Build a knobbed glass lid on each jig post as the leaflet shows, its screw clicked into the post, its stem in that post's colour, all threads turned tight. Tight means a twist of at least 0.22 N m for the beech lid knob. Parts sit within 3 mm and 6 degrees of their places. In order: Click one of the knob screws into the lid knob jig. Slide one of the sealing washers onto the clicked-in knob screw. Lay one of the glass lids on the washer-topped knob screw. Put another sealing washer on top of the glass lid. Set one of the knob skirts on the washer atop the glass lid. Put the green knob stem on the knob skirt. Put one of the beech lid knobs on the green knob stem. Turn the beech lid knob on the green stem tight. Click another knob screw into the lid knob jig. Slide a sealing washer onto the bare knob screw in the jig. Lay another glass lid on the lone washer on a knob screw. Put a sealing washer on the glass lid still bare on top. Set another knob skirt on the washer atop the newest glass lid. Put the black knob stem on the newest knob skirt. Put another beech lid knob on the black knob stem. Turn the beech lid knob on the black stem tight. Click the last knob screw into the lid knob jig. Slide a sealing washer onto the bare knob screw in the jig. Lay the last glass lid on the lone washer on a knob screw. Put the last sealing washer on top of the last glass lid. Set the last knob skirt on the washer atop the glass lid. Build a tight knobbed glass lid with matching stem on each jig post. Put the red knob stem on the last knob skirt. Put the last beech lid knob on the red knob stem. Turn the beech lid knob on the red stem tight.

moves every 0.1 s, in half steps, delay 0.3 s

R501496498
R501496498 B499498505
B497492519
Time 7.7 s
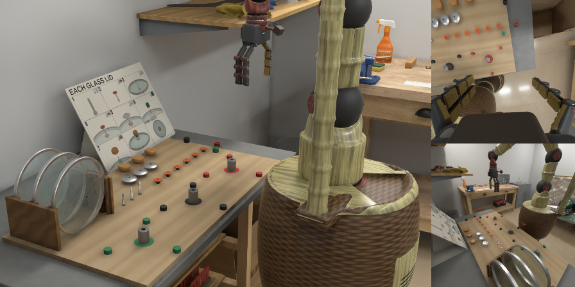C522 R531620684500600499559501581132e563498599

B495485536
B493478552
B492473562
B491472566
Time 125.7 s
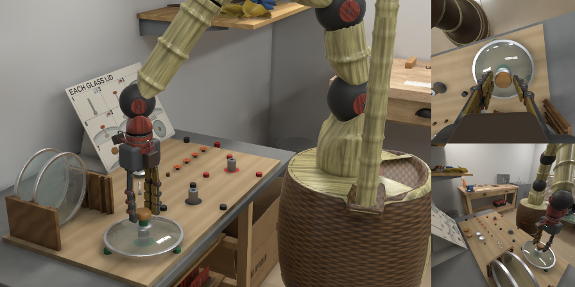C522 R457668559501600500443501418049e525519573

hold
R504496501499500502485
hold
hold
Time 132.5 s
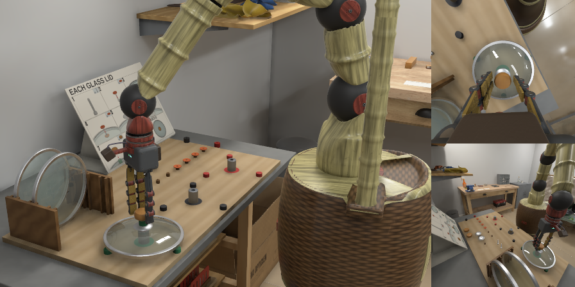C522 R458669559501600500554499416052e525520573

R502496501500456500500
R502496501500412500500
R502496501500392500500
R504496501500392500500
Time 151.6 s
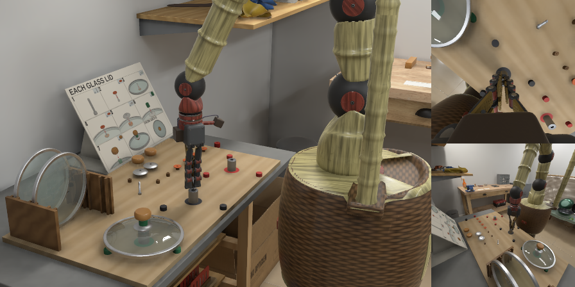C522 R485674614501600500462501592004e536515600

hold
hold
R504494501
R504490501499500502500
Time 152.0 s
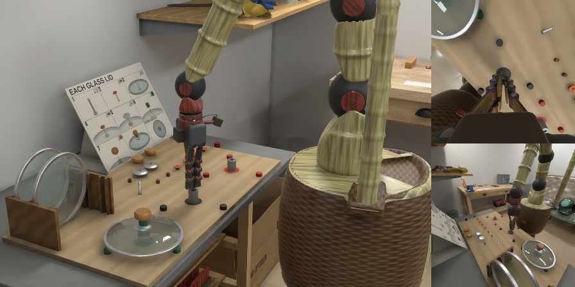C522 R485674614501600500453501588004e536515600

R502490501497496507500
R502492501493492512500
R504494501491490514500
R504496501491490512500
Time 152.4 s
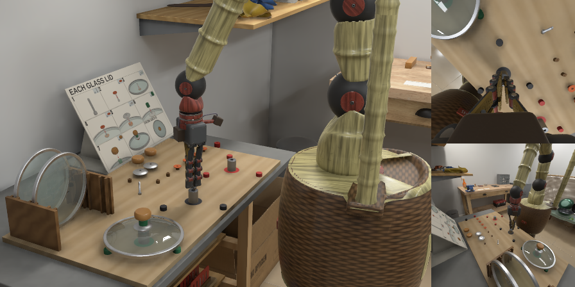C522 R485673614500600499452501588004e537514599

hold
hold
hold
R502496501
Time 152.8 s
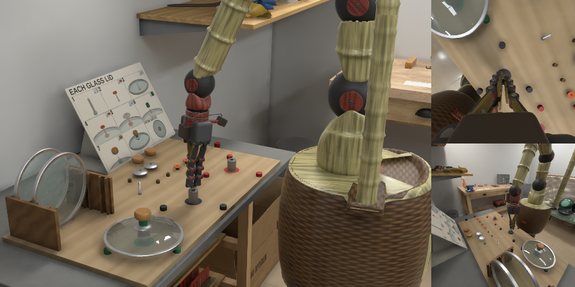C522 R485673614492599494446501584004e541513601

R502498501
R504504501
R502508501
R502506501
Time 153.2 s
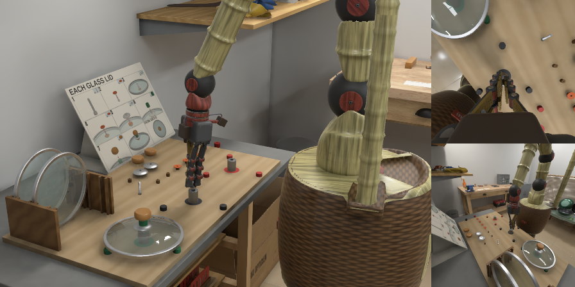C522 R485673614492599494446501584004e541513601

R502502501501500503500
hold
hold
hold
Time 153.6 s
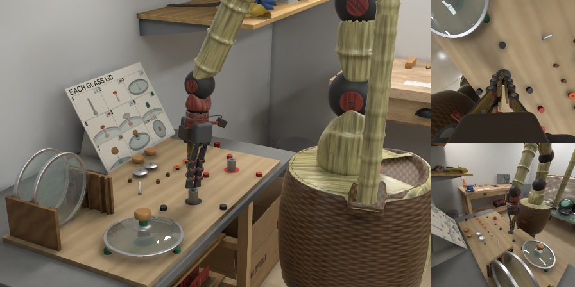C522 R485674614492599494446501584004e540514601

R499500502
hold
hold
hold
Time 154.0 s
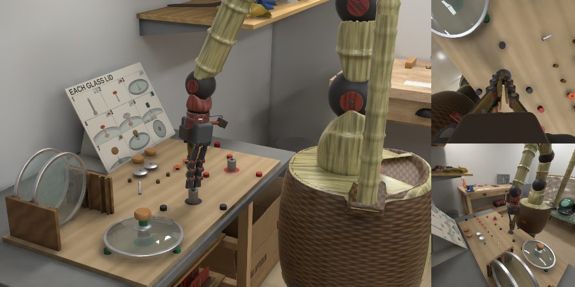C522 R485674614492599494446501584004e540514601

hold
hold
R501500503
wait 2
R502500501500494500500
R502500501500490500500
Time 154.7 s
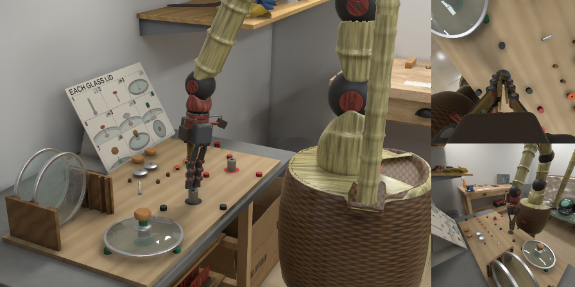C522 R485674614491599494446500584004e540514601

R502500501500486500500
R502500501499486502500
hold
hold
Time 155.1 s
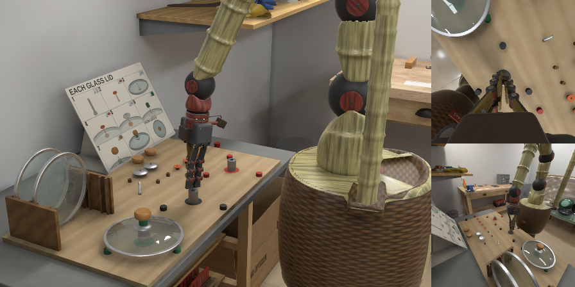C522 R485674614492599494443501582004e540514601

hold
R502500501500510500500
R502500501500520500500
R502500501500522500500
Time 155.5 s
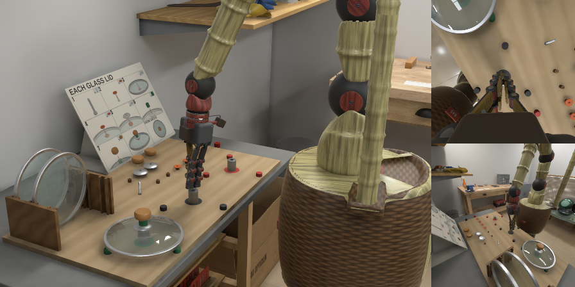C522 R485674614492599493438501579004e540515602

R502500501500518500500
R502500501500516500500
R502500501500514500500
hold
